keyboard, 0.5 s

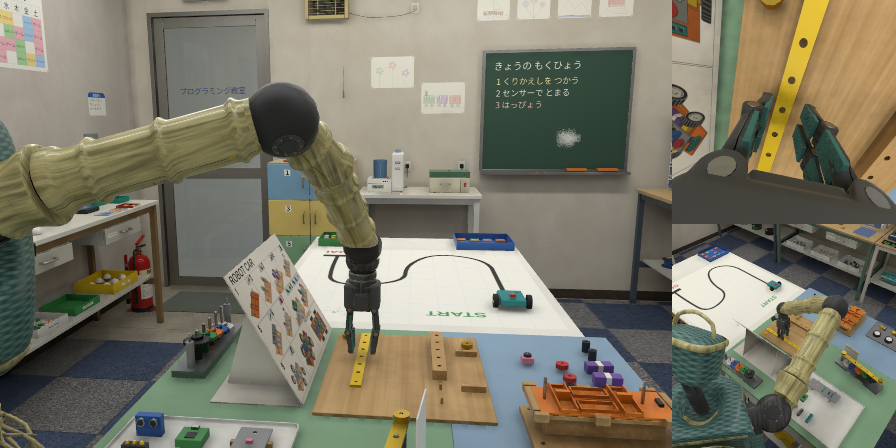R 56 520 1281, 0 100 0, 99 0 -13, 38. Base. Camera 1309, 0 18 98, 100 1 0

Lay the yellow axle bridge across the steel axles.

> a2 f6 w1
